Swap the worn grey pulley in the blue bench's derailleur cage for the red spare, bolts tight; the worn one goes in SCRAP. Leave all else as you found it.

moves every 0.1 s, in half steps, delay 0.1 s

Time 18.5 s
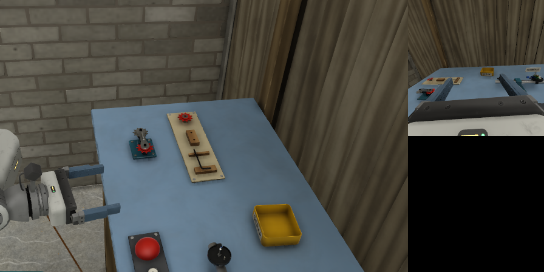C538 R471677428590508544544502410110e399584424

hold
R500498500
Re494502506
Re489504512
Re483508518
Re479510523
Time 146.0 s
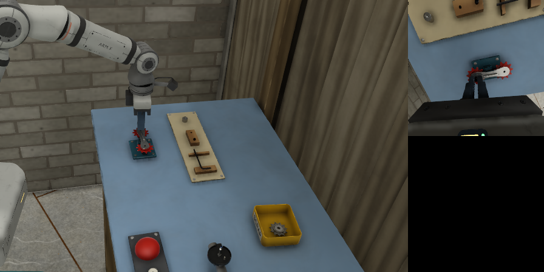C538 R476714528500600500516500401007e406615482

R500502500
R500504500
R500504500
R500504500
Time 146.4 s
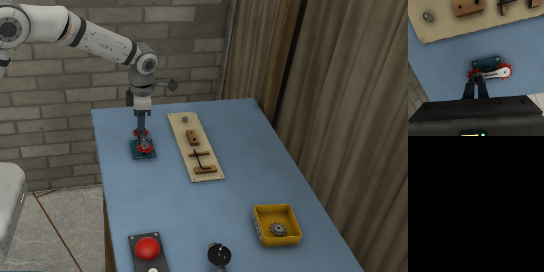C538 R476715528500600500516500401007e406615482

R500504500
R500504500
R500504500
R500504500
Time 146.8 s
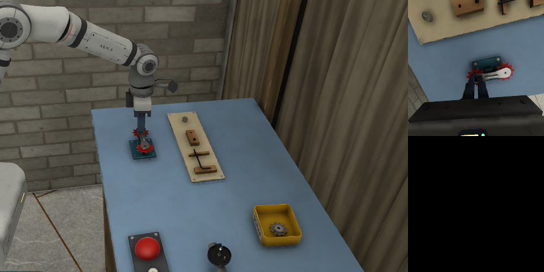C538 R476716528500600500516500401007e406615482

R500504500
hold
hold
R500500500
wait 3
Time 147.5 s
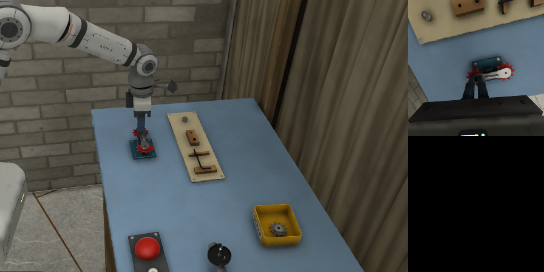C538 R476716528500600500516500401007e406615483

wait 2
R500500500501548502500
R500500500501598502500
R500500500501622502500
R500500500500622500500
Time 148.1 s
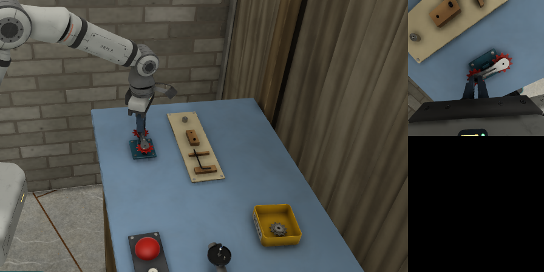C538 R476716528500600500472500404007e406615482

R500500500500622500500
R500500500500624500500
R500500500501624502500
R500500500501624502500
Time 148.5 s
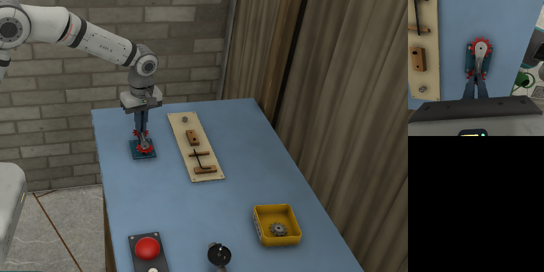C538 R476716528500600500408500460007e406615482

R500500500501622502500
R500500500500622500500
R500500500500624500500
R500500500501624502500
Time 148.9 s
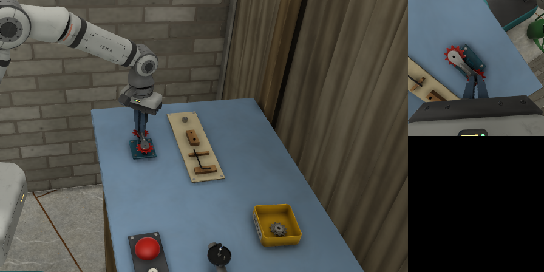C538 R476716528500600500411500545007e406615482

R500502500501624502500
R500502500501624502500
R502502499500624500500
R502502499500622500500
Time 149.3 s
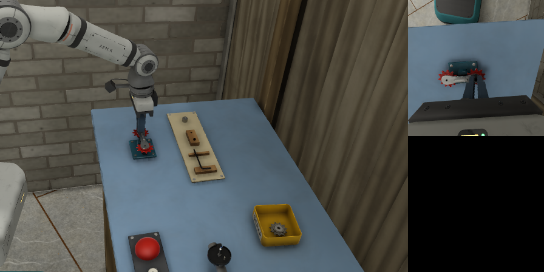C538 R476716528500600500479500598007e406615482

R502502499500622500500
R502502499501624502500
R502502499501624502500
R502502499500624500500
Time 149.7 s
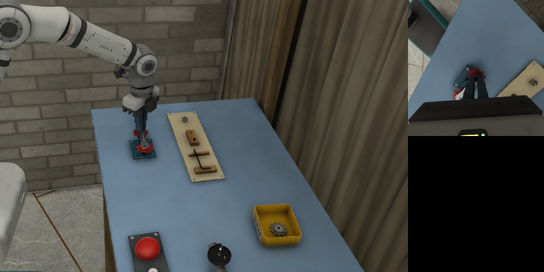C538 R476716528500600500562500578007e406615483

R502502499500624500500
R502502499500624500500
R502502499500622500500
R502500499500614500510
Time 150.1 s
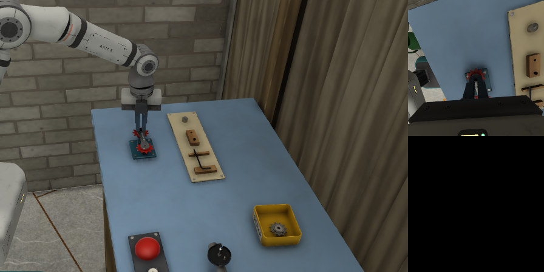C538 R476716528500600500600500501007e406615483

R500498500500574500505
R500494500500526500500
R498492501500478500500
R500492500500444500500
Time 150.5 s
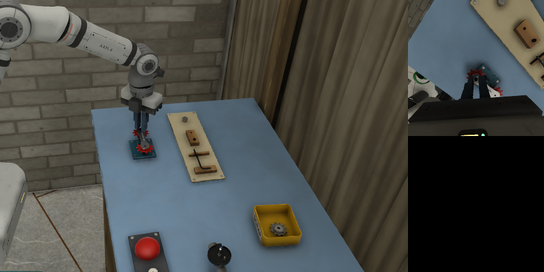C538 R476715528500600500592500461012e406615482

R500496500500412500500
R500498500500390500500
R500500500499378498500
R500500500499376498500
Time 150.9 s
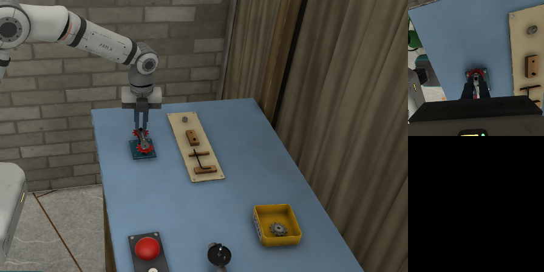C538 R476714528500600500597500526012e406615482

R500500500500376500500
R500498500500376500500
R500500500500376500500
R498500501499376498500
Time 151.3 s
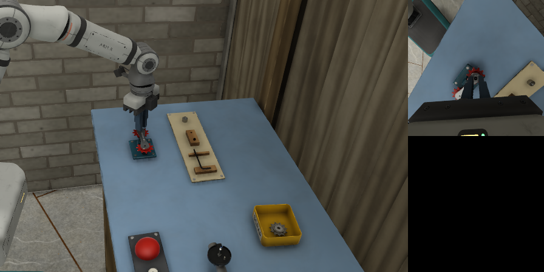C538 R476714528500600500541500591012e406615482

R500500500499376498500
R500498500500376500500
R500498500500376500500
R500500500500376500500
